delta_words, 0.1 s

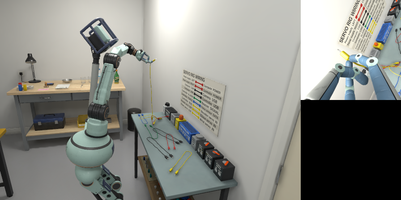R 17 204 1692, 90 43 -11, -44 90 -3, 13, tips 0 28 103, 8 0 143, -8 -1 143. Base. Camera 795, 1 32 95, 100 -3 0

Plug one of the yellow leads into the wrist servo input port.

R right 24 up 3 near 7 tipaway 0 close 2t500500499i486498492m514499493 B500500500
